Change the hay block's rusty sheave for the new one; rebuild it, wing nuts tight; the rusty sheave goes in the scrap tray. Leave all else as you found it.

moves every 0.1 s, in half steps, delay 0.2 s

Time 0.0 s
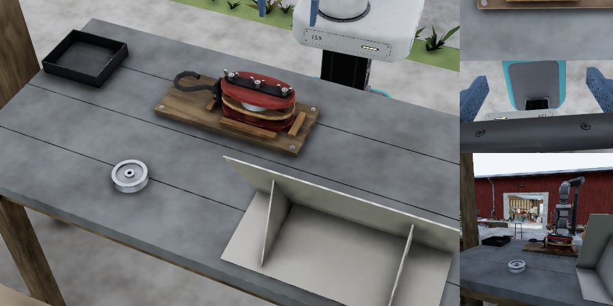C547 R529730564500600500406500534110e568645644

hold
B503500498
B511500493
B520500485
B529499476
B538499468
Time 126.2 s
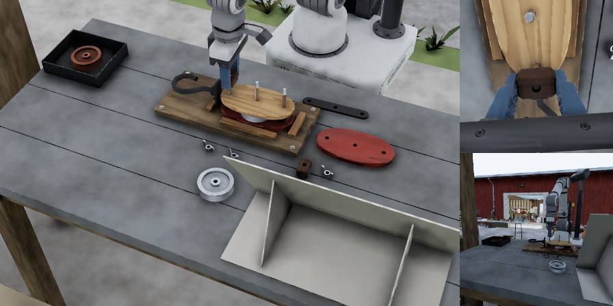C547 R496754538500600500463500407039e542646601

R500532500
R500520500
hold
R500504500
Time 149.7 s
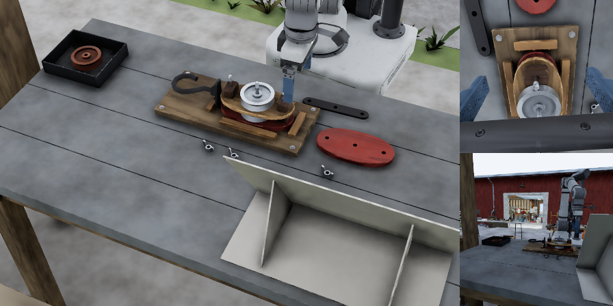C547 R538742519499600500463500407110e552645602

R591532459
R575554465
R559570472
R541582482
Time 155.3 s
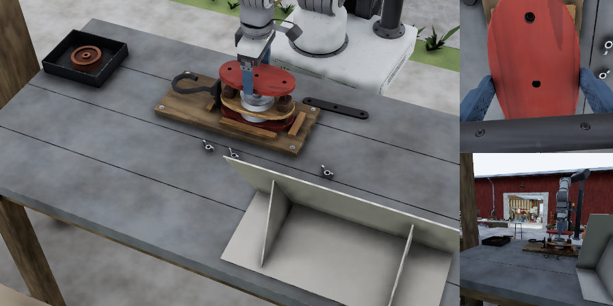C547 R511747531500600500463500407093e548645605

R500510500
R500512500
R500510500
R500506500
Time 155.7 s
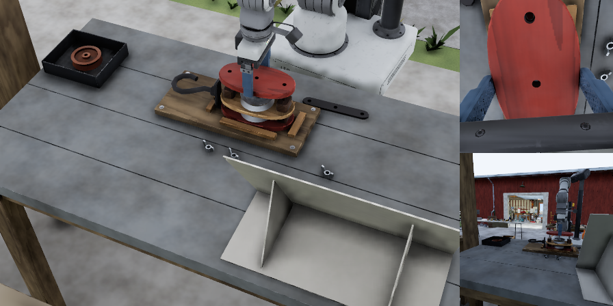C547 R511749531500600500463500407093e548645604

hold
hold
hold
R502504500
R502510500
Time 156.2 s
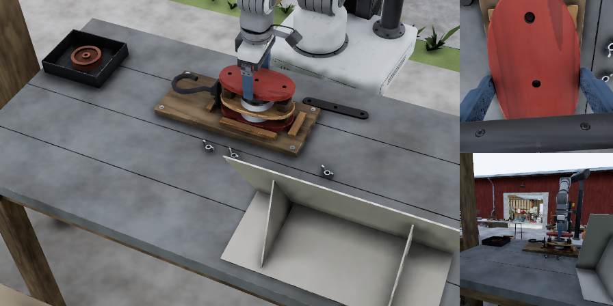C547 R511750531500600500463500407093e547645604

R502514500
R500512500
R500506500
hold
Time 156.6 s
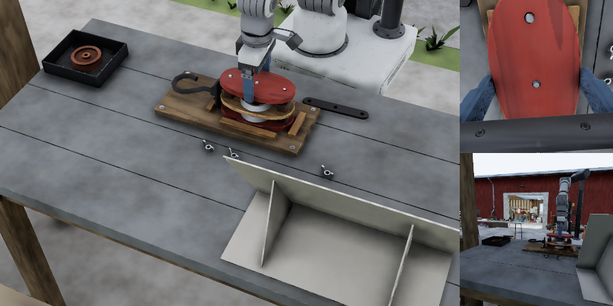C547 R511752531500600500463500407093e547646603

hold
R500506500
R500512500
R500514500
R500512500
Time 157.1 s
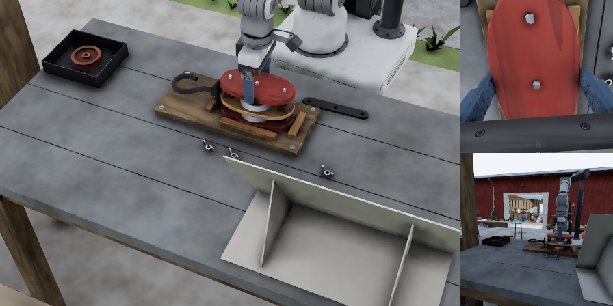C547 R511754531500600500463500407093e546646602

hold
hold
R500500500500500500515
hold
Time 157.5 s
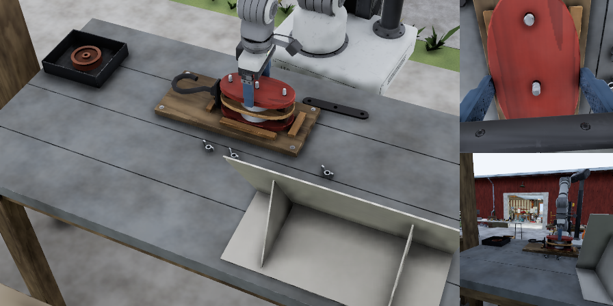C547 R511756531500600500463500407093e546646601

hold
hold
hold
hold
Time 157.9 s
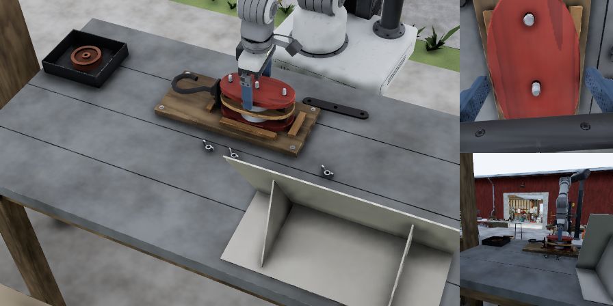C547 R511756531500600500463500407108e546646601

hold
R500484502
R502466500500500500460
R512446503500500500460
R526438504500500500460
R556452508500500500460
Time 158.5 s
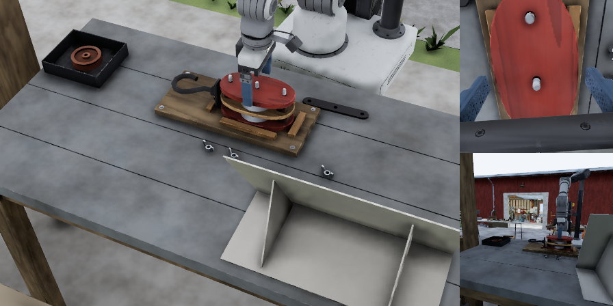C547 R511751531500600500463500407107e548645605

R584474510500500500460
R600492510500500500460
R606498513500500498466
R608502513
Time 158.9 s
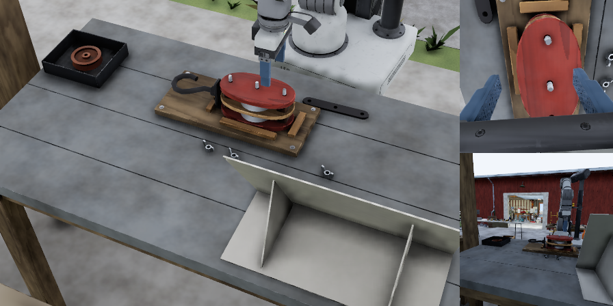C547 R525742533499600500463499407072e553644614

R610506514
R606520513
R598538511
R578558507
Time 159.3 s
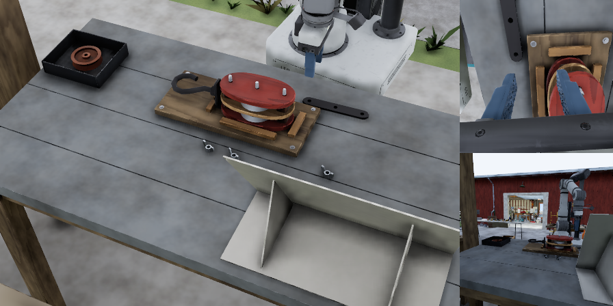C547 R548743536499600500463500407042e554644620

R558576507
R536586504
R520586502
R508568500
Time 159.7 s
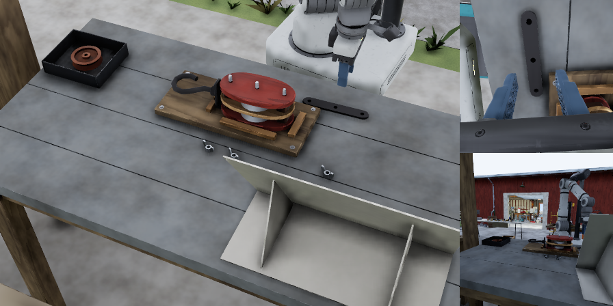C547 R564756538499600500463500407042e555644611

R504544501
R502520502
R500506500
hold
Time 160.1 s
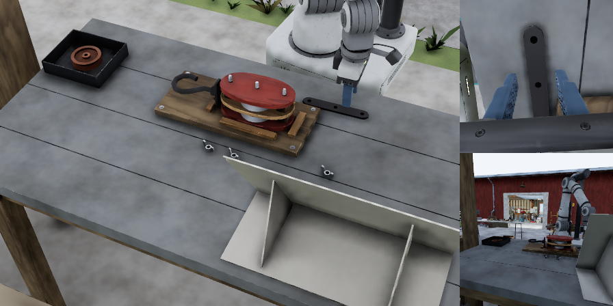C547 R565769538500600500462500407042e556645603

hold
R500506500
R500516500
R502530498
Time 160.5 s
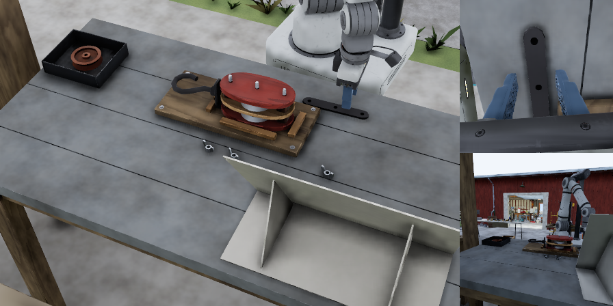C547 R565770538500600500462500407042e556645603

R503538497
R500534498
R500522500
R500510502
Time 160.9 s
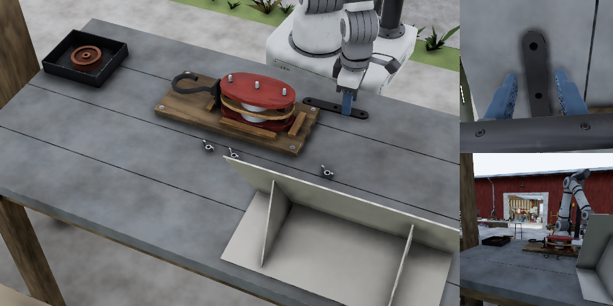C547 R566776537500600500462500407042e557647596

hold
R500500500
R500500500500500500471
hold
hold
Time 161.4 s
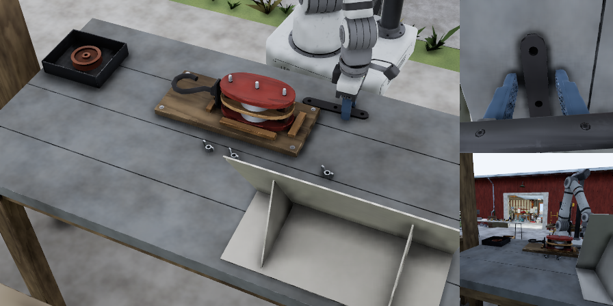C547 R566778537500600500462500407042e557647595

hold
hold
hold
hold
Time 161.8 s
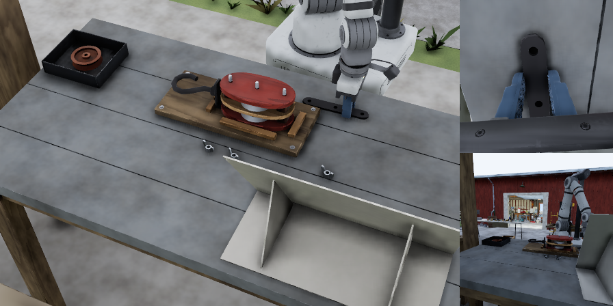C547 R566779537500600500462500407025e557647595

hold
R500486500
R500468500
R500442500
R500422500
R500412500
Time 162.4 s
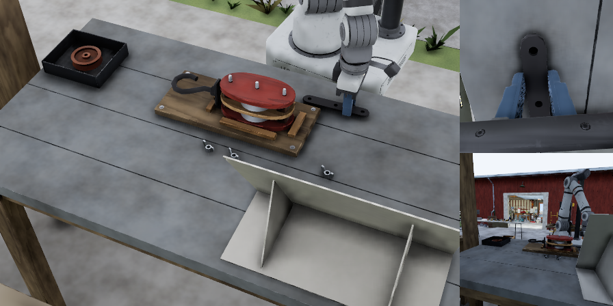C547 R566774537500600500462500407025e556646601

R498412500
R488416497
R474420496
R447434490
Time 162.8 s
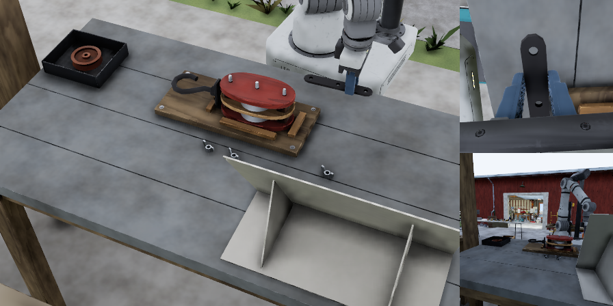C547 R565755537500600500463500407025e554644615

R423454485
R406478481
R396492479
R392500480
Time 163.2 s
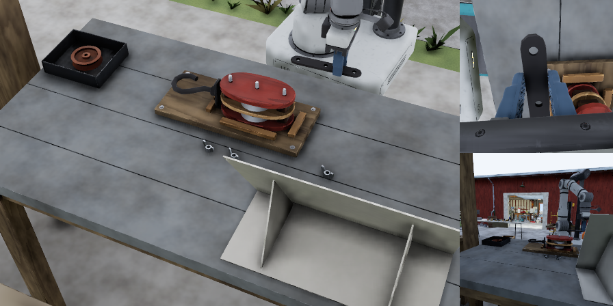C547 R553743535501600500463500407025e554644618

R394502481
R398506480
R408512482
R437518488
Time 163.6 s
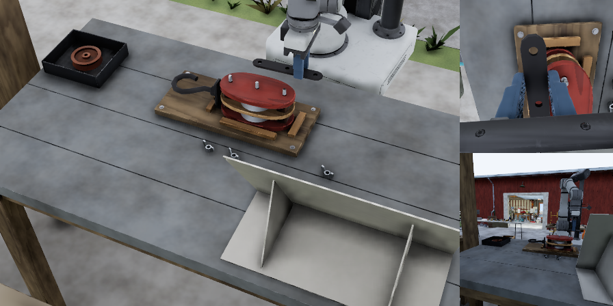C547 R530743531501600500463500407025e552645611

R466520495
R488514497
R496506499
hold
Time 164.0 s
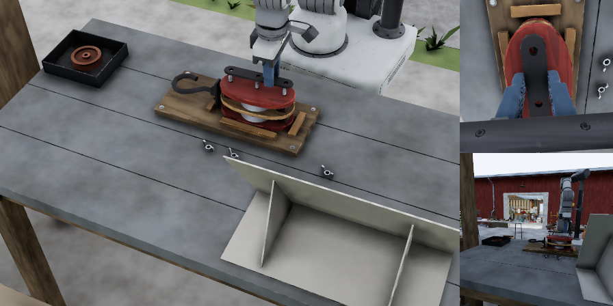C547 R518746529501600500463500407025e549645605

hold
R502502500
R502504500
R500506500
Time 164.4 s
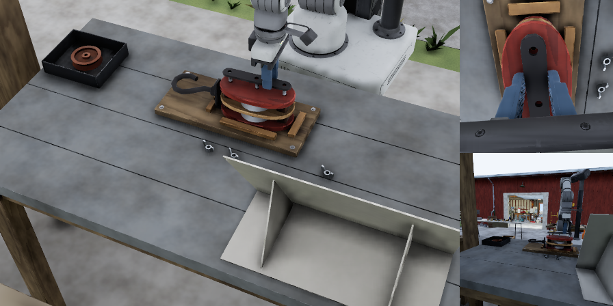C547 R518747528500600500463500407025e549645605

R500508500
R500510500
R500508500
R500504500
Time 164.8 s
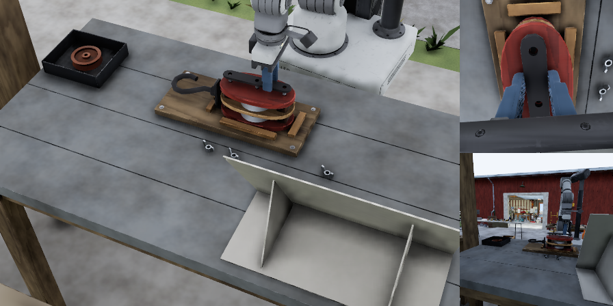C547 R518749528500600500463500407025e549645604

hold
hold
R500504500
R500510502
R500510502
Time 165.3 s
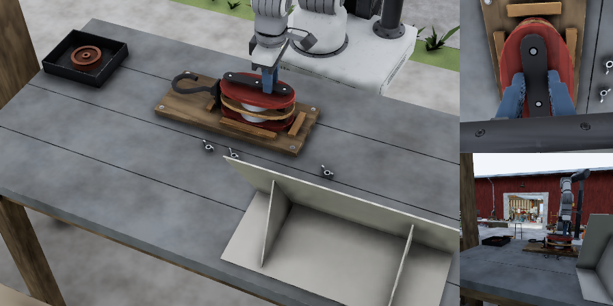C547 R518750528500600500463500407025e548645604

R500508500
R500506500
R500504500
hold
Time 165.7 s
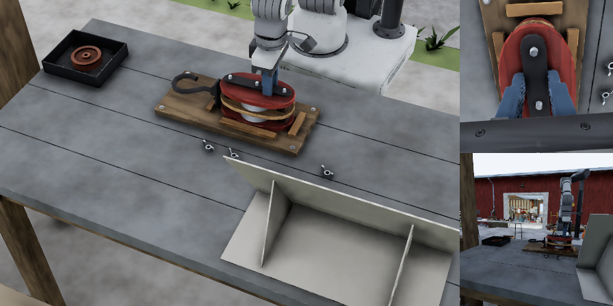C547 R518752528500600500463500407025e548646602

R500502500
hold
hold
R500500500500500500515
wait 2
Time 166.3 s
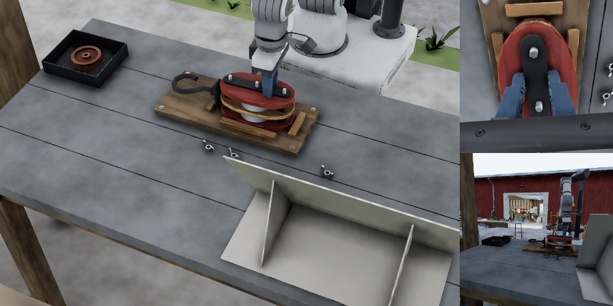C547 R518753529500600500463500407028e548646602

R500498500
hold
hold
hold
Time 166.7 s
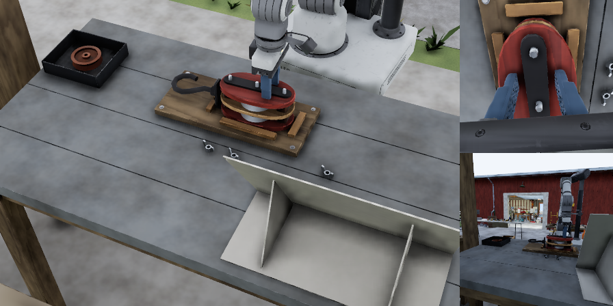C547 R518752529500600500463500407040e548646602

hold
R500486500
R498470498500502500495
R487456485
R473452465
R456470441500502500500
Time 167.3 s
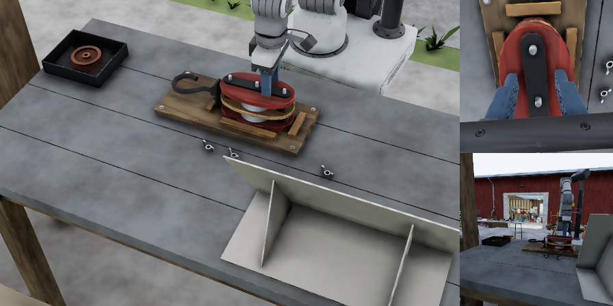C547 R518748528500600500462500408040e548645604

R443492424500504500500
R438518417500504500500
R441538422500504500500
R452558438
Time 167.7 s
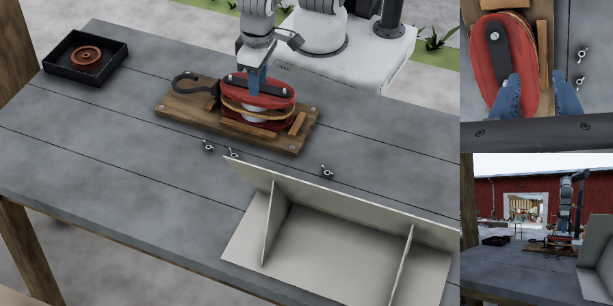C547 R508743514501600500460500408035e541649590

R465574455500502502500
R480584471498504502500
R489586483
R495566495
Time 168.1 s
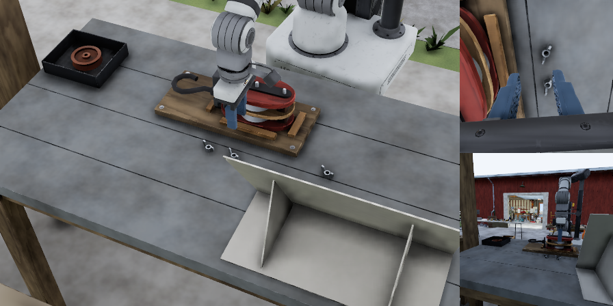C547 R498757502500600501458501409035e533656575

R500542500
R502520500
hold
hold
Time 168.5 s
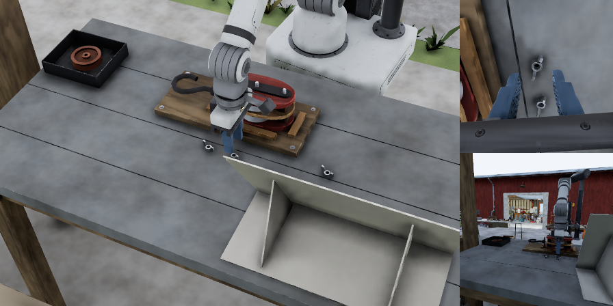C547 R497769501500600500457500410035e531659571

hold
hold
R500508500
R498518500
R498528500
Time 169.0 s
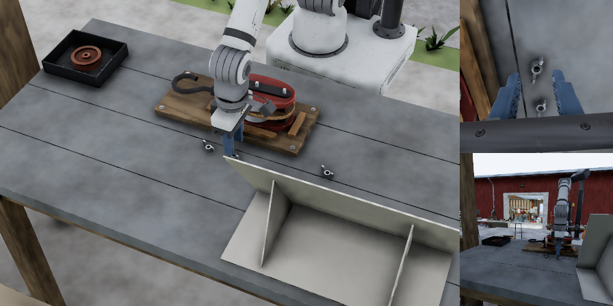C547 R497770501500600500457500410035e531659570

R500534500
R500532500
R500522500
R500512500
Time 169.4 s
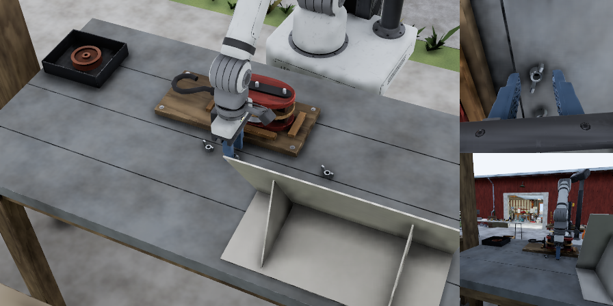C547 R497777501500600500457500410035e529661567

hold
hold
R500498500500500500471
hold
hold
